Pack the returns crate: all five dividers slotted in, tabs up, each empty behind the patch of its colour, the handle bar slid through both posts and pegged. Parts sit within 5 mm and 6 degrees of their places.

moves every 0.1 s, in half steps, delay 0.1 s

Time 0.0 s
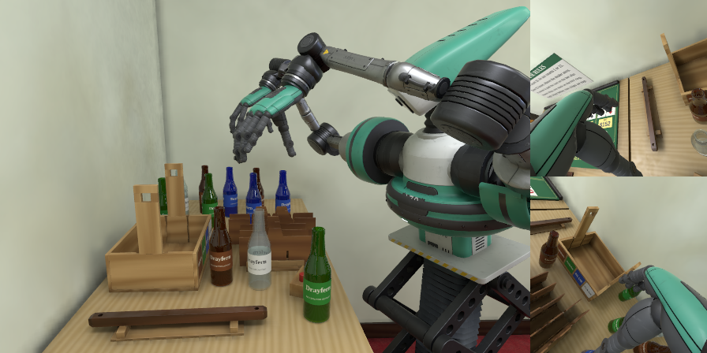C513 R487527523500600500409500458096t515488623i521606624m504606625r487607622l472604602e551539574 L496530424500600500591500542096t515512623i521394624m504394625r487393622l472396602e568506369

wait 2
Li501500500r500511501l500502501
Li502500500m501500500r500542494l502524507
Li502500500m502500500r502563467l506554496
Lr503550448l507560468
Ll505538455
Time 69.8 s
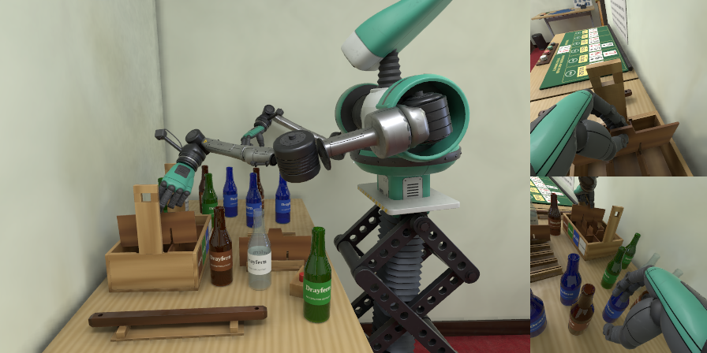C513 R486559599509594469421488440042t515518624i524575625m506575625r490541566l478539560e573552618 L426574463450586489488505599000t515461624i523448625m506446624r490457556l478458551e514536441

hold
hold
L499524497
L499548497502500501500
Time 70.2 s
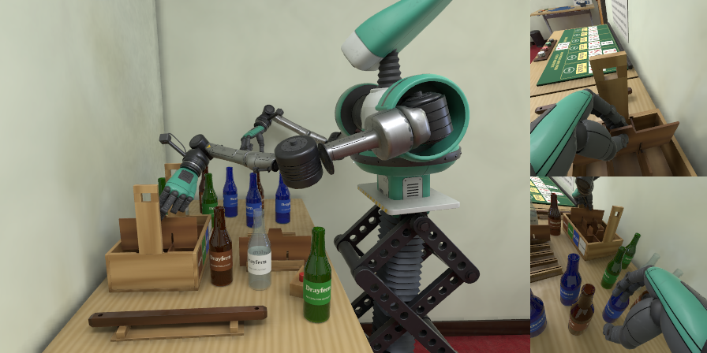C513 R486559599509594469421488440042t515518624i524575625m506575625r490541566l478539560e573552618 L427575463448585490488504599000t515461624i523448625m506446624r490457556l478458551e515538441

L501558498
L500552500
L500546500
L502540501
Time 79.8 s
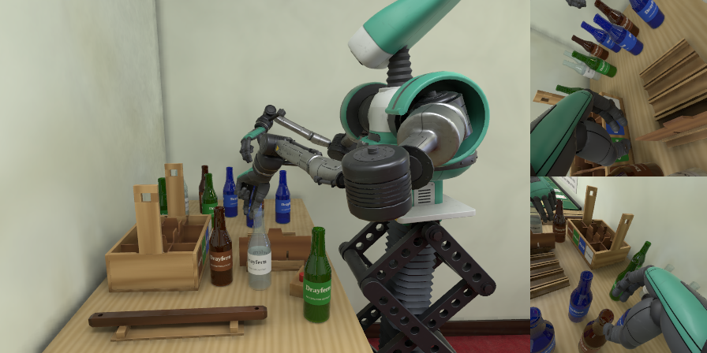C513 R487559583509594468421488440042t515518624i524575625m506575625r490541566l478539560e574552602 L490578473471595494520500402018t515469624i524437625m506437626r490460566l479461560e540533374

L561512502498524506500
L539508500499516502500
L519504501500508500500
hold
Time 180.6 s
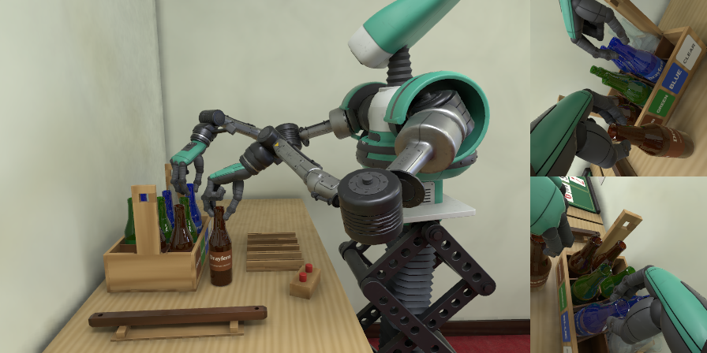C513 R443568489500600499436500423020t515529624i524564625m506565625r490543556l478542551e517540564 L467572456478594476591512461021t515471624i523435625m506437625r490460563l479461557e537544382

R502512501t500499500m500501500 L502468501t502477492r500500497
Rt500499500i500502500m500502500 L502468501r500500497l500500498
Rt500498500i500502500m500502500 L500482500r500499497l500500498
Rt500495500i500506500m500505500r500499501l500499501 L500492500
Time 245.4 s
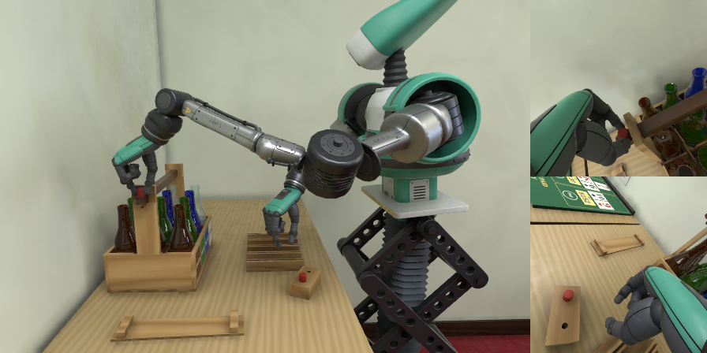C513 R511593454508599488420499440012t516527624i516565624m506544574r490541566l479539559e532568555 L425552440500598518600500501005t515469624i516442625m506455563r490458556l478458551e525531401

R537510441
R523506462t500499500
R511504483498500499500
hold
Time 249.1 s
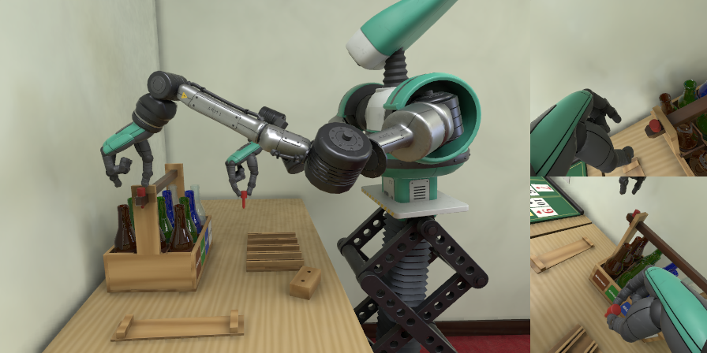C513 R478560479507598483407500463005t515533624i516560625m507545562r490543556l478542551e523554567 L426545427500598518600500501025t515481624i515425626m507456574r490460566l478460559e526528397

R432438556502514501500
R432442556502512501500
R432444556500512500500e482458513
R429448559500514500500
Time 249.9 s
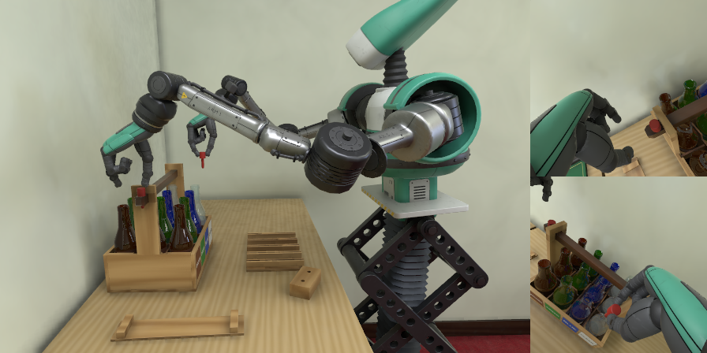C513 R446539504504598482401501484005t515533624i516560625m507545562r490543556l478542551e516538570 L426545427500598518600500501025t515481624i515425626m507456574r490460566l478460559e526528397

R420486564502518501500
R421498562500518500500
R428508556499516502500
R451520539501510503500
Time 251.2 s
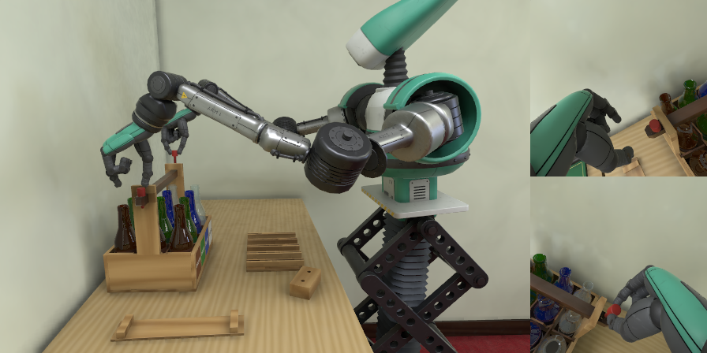C513 R426542520501598480400501499005t515533624i516560625m507545562r490543556l478542551e514534569 L425545427500598518600500501025t515481624i515425626m507456574r490460566l478460559e526528397

R501508498
R500508500
R500508500
R500510500
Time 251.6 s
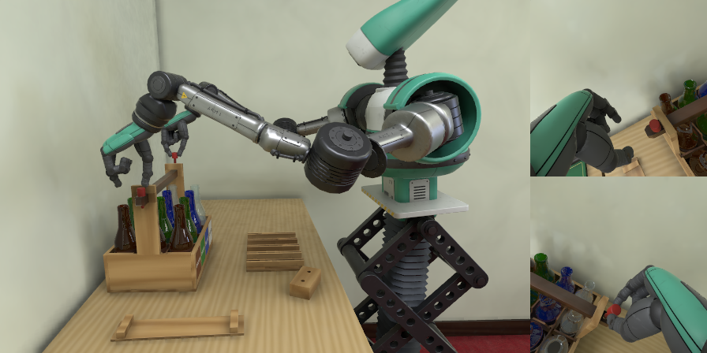C513 R426544520501598480400501499005t515533624i516560625m507545562r490543556l478542551e515535569 L426545427500598518600500501025t515481624i515425626m507456574r490460566l478460559e526528397

R500514500501500498500
R502518501503500499500
R501522498504500500500
R501524498506500500500
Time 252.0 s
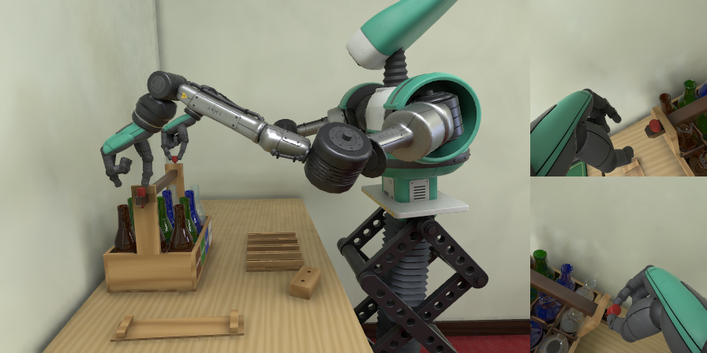C513 R426547520502598481400502498005t515533624i516560625m507545562r490543556l478542551e515536569 L425545427500598518600500501025t515481624i515425626m507456574r490460566l478460559e526528397

R501524498
R501520498502500501500
R500510500502500501500
hold
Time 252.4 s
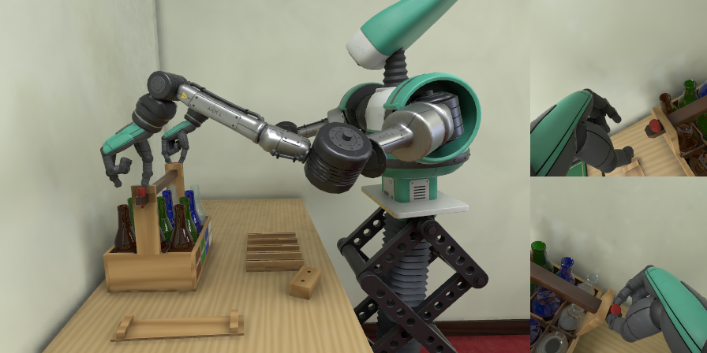C513 R426552520502599484400501498005t515533624i516560625m507545562r490543556l478542551e516538569 L425545427500598518600500501025t515481624i515425626m507456574r490460566l478460559e526528397

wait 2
Rt501505499i501495499
R500498500t500499500i500499500
Ri500501500
Rt500499500i500501500
Rt500498500i500502500
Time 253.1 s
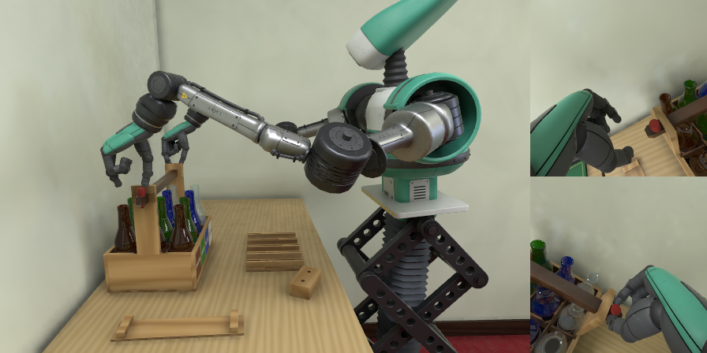C513 R425552520502599485400502498007t515531624i516562625m507545562r490543556l478542551e515538569 L426545427500598518600500501025t515481624i515425626m507456574r490460566l478460559e526528397

R502496501t500497500i500503500
R502482501t500497500
R504466501t500497500i500503500m500499505r500499502l500499501
R519454505i499503500m500499506r500498506l501498505e498482512
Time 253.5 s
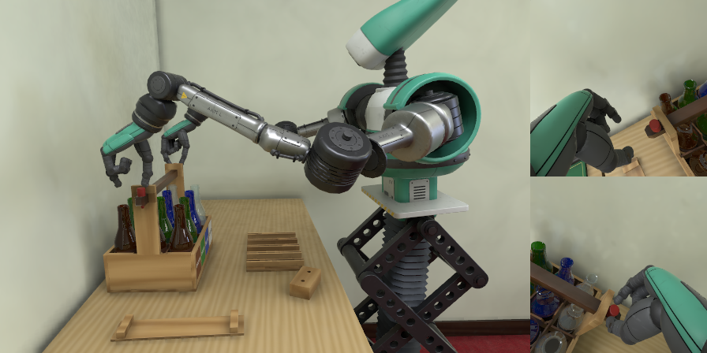C513 R426550520502599485400501498012t515528624i516564625m507545562r490543556l478542551e515537569 L425545427500598518600500501025t515481624i515425626m507456574r490460566l478460559e526528397

R538450512t500497500i499504500m500500506r500498504l500499504e505486527
R559446524t500493500i499508500m500498504r500498506l500499503
R572448531m500498504r500499505l501498503
R563464526m500499504
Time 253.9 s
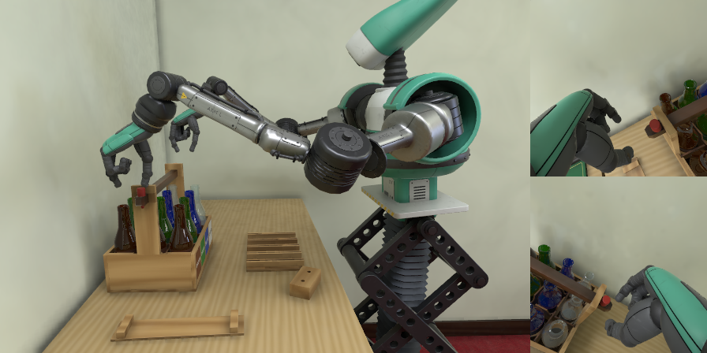C513 R435539523501599485400501499019t515523624i515571625m507543570r490540562l478540555e516535574 L425545427500598518600500501025t515481624i515425626m507456574r490460566l478460559e526528397

R545480517m499501504r500500502l501499502
R522490508r500500501l500500501
Rm500501501r500500501l500501501
hold
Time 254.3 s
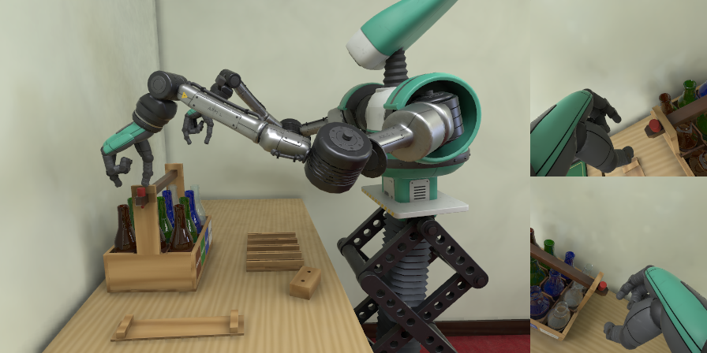C513 R443535527501599485400501499024t515520624i515574625m506543574r490540565l479538558e519535580 L426545427500598518600500501025t515481624i515425626m507456574r490460566l478460559e526528397

Rl500501501
hold
hold
hold
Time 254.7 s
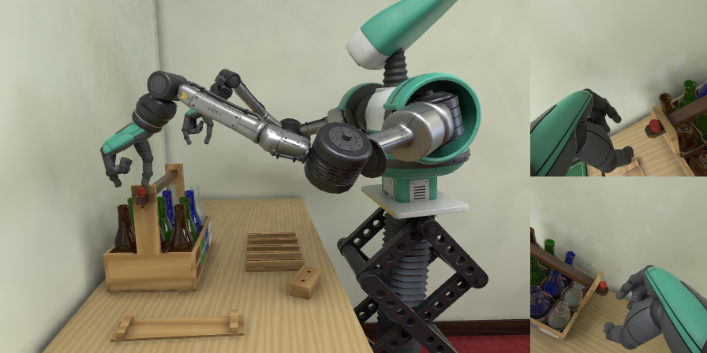C513 R443535527502599485400502498024t515520624i515574625m506543574r490540566l479539559e519535580 L426545427500598518600500501025t515481624i515425626m507456574r490460566l478460559e526528397

hold
hold
hold
hold
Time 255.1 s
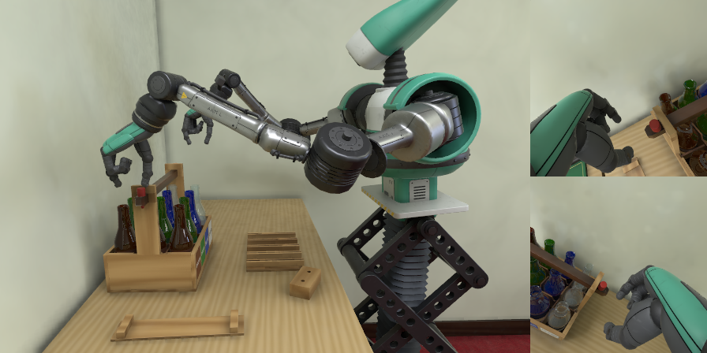C513 R443535527502599485400502498024t515520624i515574625m506543574r490540566l479539559e519535580 L425545427500598518600500501025t515481624i515425626m507456574r490460566l478460559e526528397

done
